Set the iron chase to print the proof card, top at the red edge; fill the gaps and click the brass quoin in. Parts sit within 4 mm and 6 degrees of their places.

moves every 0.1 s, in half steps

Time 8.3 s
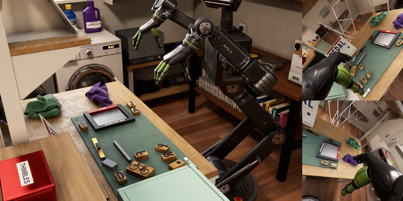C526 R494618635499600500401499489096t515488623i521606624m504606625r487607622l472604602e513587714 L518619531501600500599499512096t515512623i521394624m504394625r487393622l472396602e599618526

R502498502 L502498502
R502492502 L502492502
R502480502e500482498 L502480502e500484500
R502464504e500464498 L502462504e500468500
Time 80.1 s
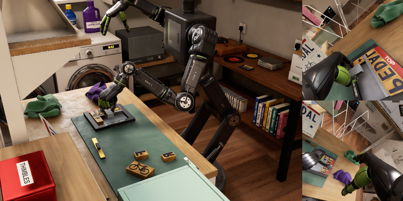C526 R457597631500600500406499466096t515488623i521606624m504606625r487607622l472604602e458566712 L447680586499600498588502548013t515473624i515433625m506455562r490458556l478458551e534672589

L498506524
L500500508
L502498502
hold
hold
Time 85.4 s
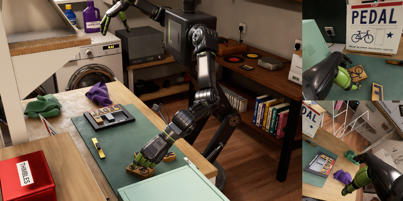C526 R457597631500600500406499466096t515488623i521606624m504606625r487607622l472604602e457567712 L487684491455585528556502583046t515495624i515412625m506457575r490460566l478461560e557656563

hold
hold
L500512504
L500528502500498500500
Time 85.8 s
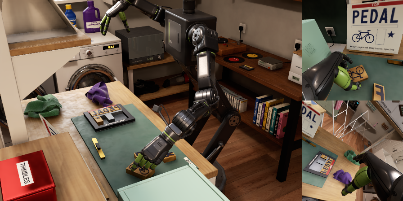C526 R457597631500600500406499466096t515488623i521606624m504606625r487607622l472604602e457567712 L487685491456585527555502583046t515495624i515412625m506457575r490460566l478461560e557656563

L500528502
L500514502t500494500i500507500
L502504502498500500500
Lt500494500i500507500
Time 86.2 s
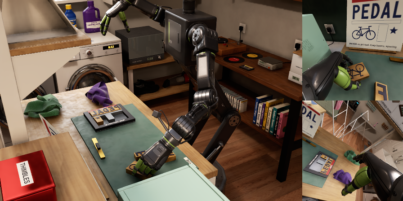C526 R457597631500600500406499466096t515488623i521606624m504606625r487607622l472604602e457567712 L487690490455585527555502584039t515491624i515417625m506457575r490460566l478461560e556657564

Lt500495500i500506500
Li500505500
Lt500500501i500501500
Lt500494500i501507500m500500498r500500499l500499499
Lt501486499i502514499m500500497r500500497l501500497
L500494504t501482498i502517498m500500497l501499497
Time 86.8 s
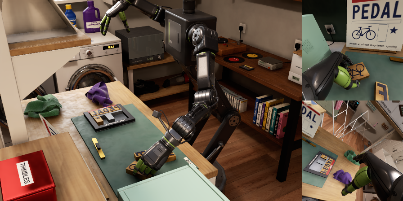C526 R457597631500600500406499466096t515488623i521606624m504606625r487607622l472604602e457567712 L487690490455585527555502584034t515488625i515422625m506457573r490460565l478461559e556657564

L500474504m500500497r500500497
L500454510500498500500t501481497i501518497m500500497r500500497l501499497
L496440536500490500500m500500497
L488440568500482500500m500500497r500500497l500500498e518542536
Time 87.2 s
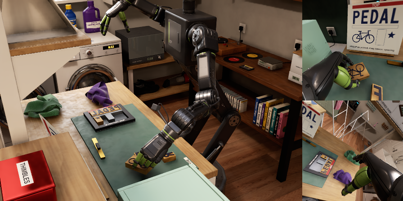C526 R457597631500600500406500466096t515488623i521606624m504606625r487607622l472604602e457567712 L486682493455585525552502586033t515487624i515422625m506457569r490460561l479460555e559659565

L482456600500474500500m500500497r500499497l500500498e514560558
L478476618502468500500e508564574
L474488626502466500500m500500497r500499497l500499498e496562582
L474494626500464500500
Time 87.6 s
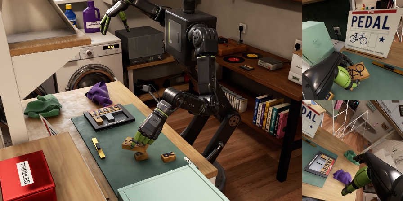C526 R457597631500600500406499466096t515488623i521606624m504606625r487607622l472604602e457566712 L482676513451586516534502594033t515487624i514422625m506457566r490459559l479460553e561672580

L474498626500464500500
L474498626502466500500m500499498r500499499l500499499
L472500628502466500500
L472500626502464500500e476520562
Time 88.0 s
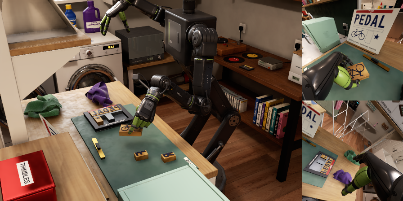C526 R457597631500600500406500466096t515488623i521606624m504606625r487607622l472604602e457567712 L477676539448585502507503600033t515487624i514422625m506456563r490458557l478458551e554682600

L470502628502464500500m500499500r500499499e490506524
L472506624500466500500e480502518
L474508624500466500500e456506548
L472510626502466498500e440506574
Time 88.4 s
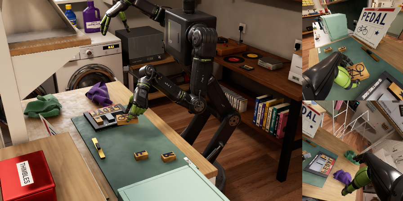C526 R457597631500600500406499466096t515488623i521606624m504606625r487607622l472604602e457567712 L470677569449585486477502597034t515487624i514422625m506455563r490457556l478458551e550683608

L472510620502468498500e440500580
L474510608500470500500e450494562
L482510580500478500500e464492530
L490508550500486498500e476494516
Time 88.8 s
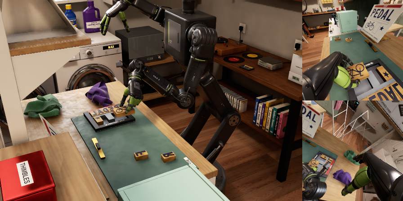C526 R457597632500600499406499466096t515488623i521606624m504606625r487607622l472604602e458566712 L465679591453585475456502590034t515487624i514422625m506455563r490457556l478458551e540683621

L496506526
hold
hold
hold
hold
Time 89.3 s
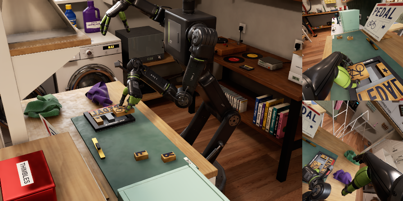C526 R457597631500600500406499466096t515488623i521606624m504606625r487607622l472604602e457566712 L465681594455585474454503589034t515487624i514422625m506455563r490457556l478458551e538682623

hold
L502498498
hold
hold
hold
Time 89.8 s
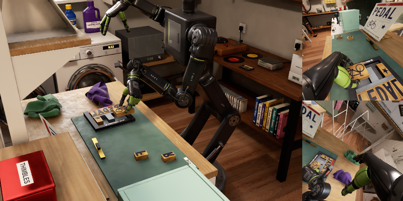C526 R457597631500600500406499466096t515488623i521606624m504606625r487607622l472604602e457566712 L465681594455585474454503589034t515487624i514422625m506455563r490457556l478458551e538682623

L500502500504498496500
L498508498506498492500e486496516
L496510498506500490500
L496512500
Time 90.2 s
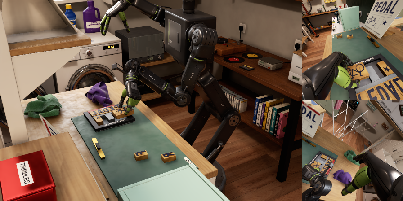C526 R457597632500600500406499466096t515488623i521606624m504606625r487607622l472604602e457567712 L464683593460589477453502588034t515487624i514422625m506455563r490457556l478458551e536682625

L494506496502500498500
L490500494
L486498494e484494484
L484498494e484494480
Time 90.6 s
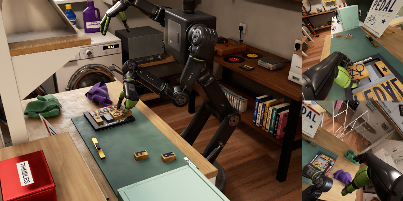C526 R457597632500600500406499466096t515488623i521606624m504606625r487607622l472604602e458567712 L461684592460589477453502588034t515487624i514422625m506455563r490457556l478458551e534681623

L484496490e484494482
L486496492e486492486
L486496492e486492486
L486498494e488494486
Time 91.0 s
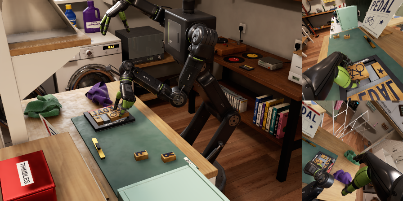C526 R457597631500600500406499466096t515488623i521606624m504606625r487607622l472604602e458566712 L457684590460589477453501588034t515487624i514422625m506455563r490457556l478458551e531679620

L494502496496500504500
L504504502494500508500
L508508504494500510500
L506510504496500510500
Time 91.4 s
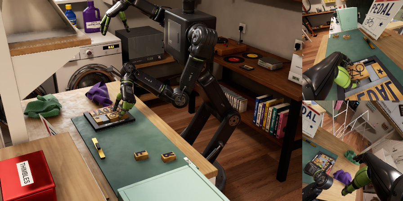C526 R457597631500600500406499466096t515488623i521606624m504606625r487607622l472604602e458566712 L457686590456586474453502588034t514487624i514422625m506455563r490457556l478458551e533680619

L506510504498500506500
L504508502
L502506500
hold
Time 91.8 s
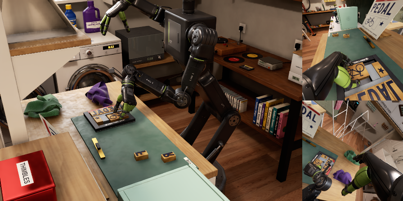C526 R457597631500600500406499466096t515488623i521606624m504606625r487607622l472604602e458566712 L458688590454585474453502588034t515487624i514422625m506455563r490457556l478458551e536681620

hold
L502498502t501486499i502514498
Lt500495500i500505500
Lt500501500i500499500
Lt500503500i500497500
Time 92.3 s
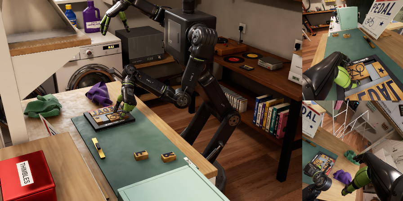C526 R457597631500600500406499466096t515488623i521606624m504606625r487607622l472604602e457566712 L458688590454585474453502588036t514489624i514421625m506455563r490457556l478458551e536681620

Lt500504500i500495500
Lt500504500i500493500m500501505r500500503l501502502
Lt500502500i500495500m500500506r500501504l500501503
Lt501500500i501498500m500500506r500502507l500502506
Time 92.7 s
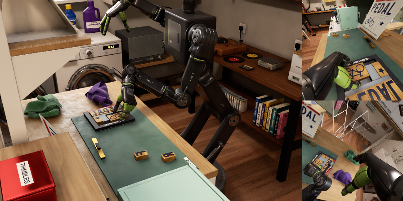C526 R457597631500600500406499466096t515488623i521606624m504606625r487607622l472604602e457566712 L458688590454585474453502588043t514493624i514414625m506456567r490458558l478460553e536681620

L500496500m500500505r500501504
L498480494m500501505r499500503l500500502
L492464484m500501504r500500502l501500502
L476464450500500498500r500500502
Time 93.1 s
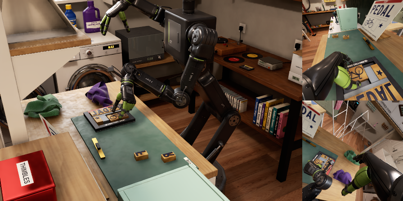C526 R457597632500600500406499466096t515488623i521606624m504606625r487607622l472604602e457566712 L457684588454585474453502588042t515492624i515414625m506456573r490459563l478460557e534680619

L460474414502500496500t500496500i500504500r500501503l501501502
L454482394504502494500e450466440
L452484386504502492500t499500500i500501500l500500501e450460434
L452486382504502488500t500495500i500505500m500500499r500500499e446450436
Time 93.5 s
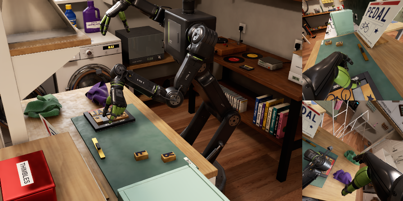C526 R457597631500600500406499466096t515488623i521606624m504606625r487607622l472604602e457567712 L447680566458588476454502589037t515489624i515418625m506456574r490460566l479461559e523673607

L456488382508504486500t500498500i500501500m500500501r500499500e444440436
L460488380510504482500t500494500i500506500m500500499r500500499l500500499
L466492382512504476500t500501500i500499500m500500501r500500501l501500500
L484500406516506466500l500500501
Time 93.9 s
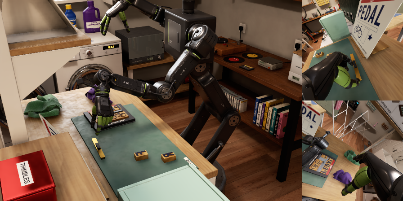C526 R457597631500600500406499466096t515488623i521606624m504606625r487607622l472604602e458566712 L438679540471595484456502590031t515485625i515422626m506456574r490460566l479461559e510658594

L504506426518508460500l500500501
L516514454516508464500
L524520482512506470500
L522516500506502480500
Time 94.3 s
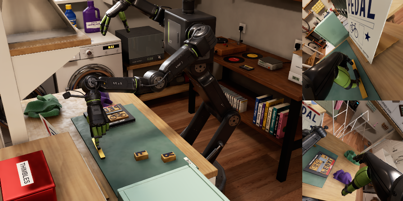C526 R457597631500600500406499466096t515488623i521606624m504606625r487607622l472604602e458566712 L441683529498600497461502592035t515488625i515419626m506456575r490460566l479461560e502643587

L512506504502500492500
hold
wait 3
L502496504
hold
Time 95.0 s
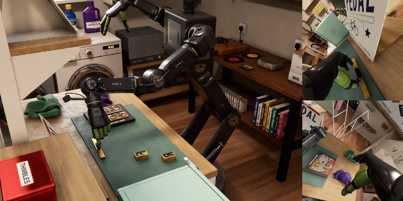C526 R457597631500600500406499466096t515488623i521606624m504606625r487607622l472604602e458566712 L442684529501600498461502592035t515488625i515419626m506456575r490460566l479461560e502642587

L502496506
hold
hold
hold
L502510500
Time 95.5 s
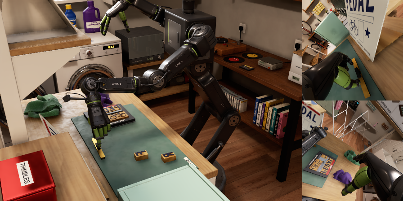C526 R457597631500600500406499466096t515488623i521606624m504606625r487607622l472604602e458566712 L442684530501600498461502592035t515488625i515419626m506456575r490460566l479461560e502642587

L502522498498500498500
L502522500
L502514504t500495500i500505500
L502506504
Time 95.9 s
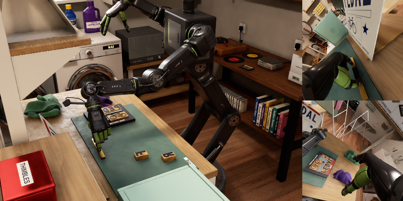C526 R457597631500600500406499466096t515488623i521606624m504606625r487607622l472604602e458566712 L442689529502600498461503592034t515487625i515420626m506456575r490460566l479461560e501642587

Lt500495500i500505500
Lt500496500i500505500
Lt500496500i500505500
Lt500496500i500505500
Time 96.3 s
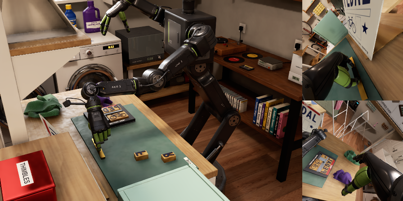C526 R457597631500600500406499466096t515488623i521606624m504606625r487607622l472604602e458566712 L442689529502600497461503592025t515482625i515427626m506456575r490460566l479461560e501642587

Lt500501500i500505500
Lt500501500i500506500
Lt500493499i500506499m500500499r500500499l500500499
Lt501485497i501511497m500500497r500500497l501500497
L502492504t502479495i502515495
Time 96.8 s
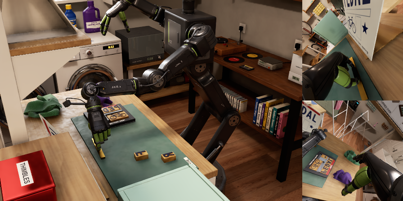C526 R457597631500600500406499466096t515488623i521606624m504606625r487607622l472604602e458566712 L442689529502600498461503592023t515481624i515431626m506456573r490460565l479461559e501642587

L502474504t501481496m500500497r500500497l501499497
L504454504500504502500t501481496i502518495m500500497r500500497l501500497
L510446506500520502500m500500497r500500497l500500498
L520448508500538500500m500500497r500500497l500500498
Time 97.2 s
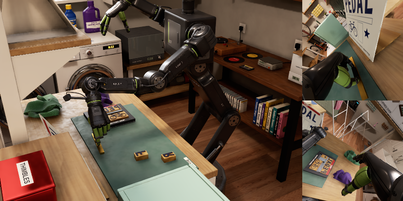C526 R457597631500600500406500466096t515488623i521606624m504606625r487607622l472604602e458566712 L442682530501600498467503595021t515480624i515430625m506456569r490460561l479461555e504645586

L526468512500552500500
L526492514500558500500m500500497r500499497l500499498
L520506512500548500500
L514510508500532500500m500500497r500499498l500499498
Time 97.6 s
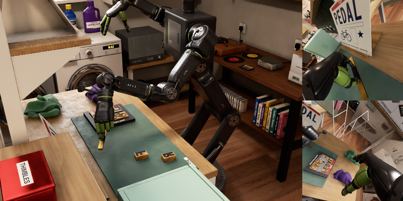C526 R457597631500600500406499466096t515488623i521606624m504606625r487607622l472604602e458566712 L447679532501600497506502600021t515480624i515430625m506456566r490459558l479460553e517657583

L508522504500516500500e526516492
L502532504m500499498r500499498
L502530502
L500524502m500499499r499499499l500499499
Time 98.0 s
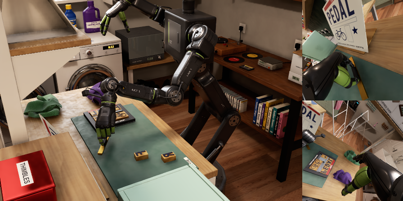C526 R457597631500600500406500466096t515488623i521606624m504606625r487607622l472604602e458567712 L448686532501600498513502599022t515480624i515430625m506455564r490458556l478459552e521660583

L502516502
L502510504
L502504502
L502502502
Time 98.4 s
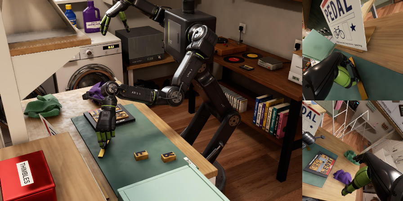C526 R457597631500600500406499466096t515488623i521606624m504606625r487607622l472604602e458566712 L448689532501600498513502599022t515480624i515430625m506455563r490458556l478458551e521661584

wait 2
Lt500490498i501510498
Lt500499500i500501500
Lt500502500i500498500
Lt500504500i500496500
Lt500506500i500493500m500501502r500501502l500501501
